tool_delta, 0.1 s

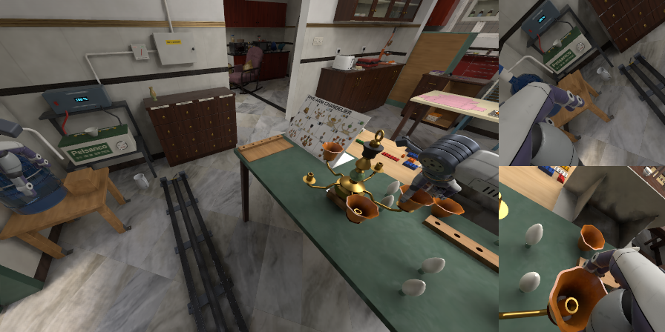R 534 420 352, -4 100 0, 95 4 30, 74, tips 15 4 124, 24 95 125, 6 91 125, -10 42 56, -22 42 51. L -552 297 312, -4 100 8, 51 9 -86, 96, tips 15 10 124, 24 -101 126, 6 -104 125, -10 -40 66, -22 -39 59. Base. Head 0 40. Camera 1374, 0 64 77, 100 0 0

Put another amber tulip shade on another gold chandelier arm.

R499500503500500500487t500501500i500500500m500500500r500501500l501499501 L500500500t500500500i500497499m500500500r500500500l500500500 B500500500
